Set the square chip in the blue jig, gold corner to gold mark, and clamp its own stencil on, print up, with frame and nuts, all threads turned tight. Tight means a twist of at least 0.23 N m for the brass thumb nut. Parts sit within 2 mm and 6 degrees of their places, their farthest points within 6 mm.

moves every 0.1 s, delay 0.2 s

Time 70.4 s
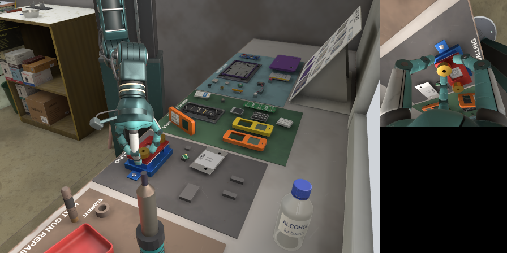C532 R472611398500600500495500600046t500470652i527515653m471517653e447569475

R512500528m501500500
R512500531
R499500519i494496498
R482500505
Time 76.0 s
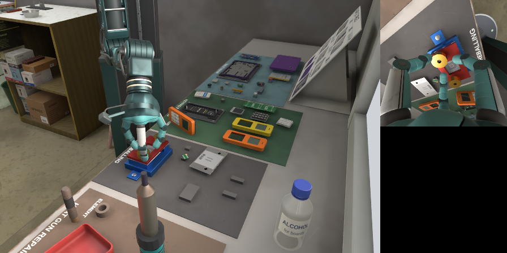C532 R469612406500600500494500600046t500466653i526515653m474515653e444569484

R516499476t500501500
R522499473
R521499487m506496498
R516501511
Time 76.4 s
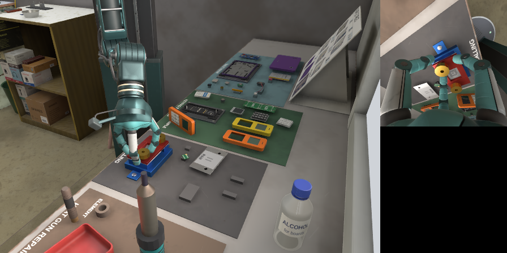C532 R472611398501600500494500600047t500469652i527515653m470517653e447569475

R512500527m501499500
R511501533t500502500i498499499m501499500
R501500518t500504499i491495497m503498499
R487501496t500507498i489494496m508495497
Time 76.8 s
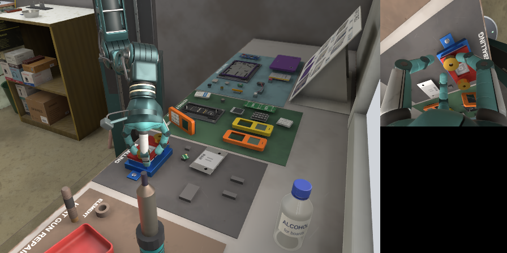C532 R476611406501600500494500600046t500470652i529517653m474515652e446569479

R486502488t500509497i488493496m511494496
R490502491
Rt500496501i502501502m495503502
Rt500493503i503502503
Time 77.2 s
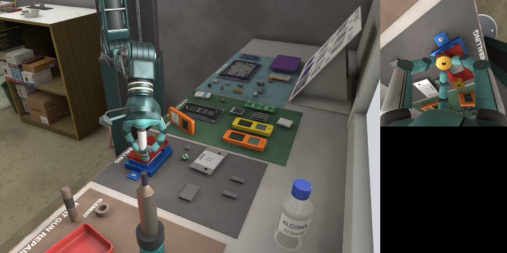C532 R474612403501600501495499600029t500477650i523513651m483510649e446569479

Rt500499501i500500501m500500501
Rt500512496i486492494m515492494
Rt500522490i475485486m526485486
Rt500521490i475485485m527485484
